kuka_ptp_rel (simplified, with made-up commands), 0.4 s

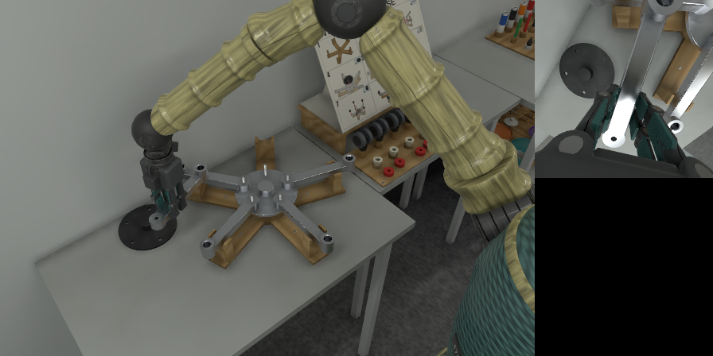R joints 144 14 -4 93 -11 -49 114, 786 -387 141, 1 1 -100, -87 48 -1, 29. Torso joints 532. Camera 502 416 1033, 4 -70 -71, -100 -1 -4

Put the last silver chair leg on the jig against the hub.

PTP_REL {A1 6.90, A2 7.48, A3 -4.55, A4 7.60, A5 -8.00, A6 2.20, A7 -12.48}
GRIP(18.5)
